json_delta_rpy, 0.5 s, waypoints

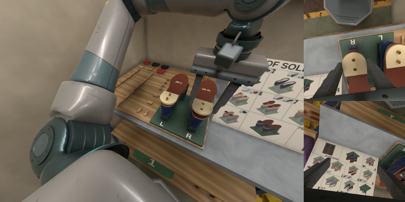R 413 -220 258, 48 26 -84, -47 88 0, 128. L 400 91 171, 9 2 -100, -24 97 0, 64. Base. Camera 114 55 412, 53 49 -69, 68 -73 0

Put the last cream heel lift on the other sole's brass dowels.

{"right": {"position": {"x": -0.1, "y": 0.0, "z": 0.0}, "rotation": {"roll": -0.1, "pitch": 0.0, "yaw": 0.0}}, "left": {"position": {"x": -0.5, "y": -0.3, "z": -11.6}, "grip": 0.46}, "base": {"forward": 0.0, "left": -0.2, "turn_left": 0.0}}
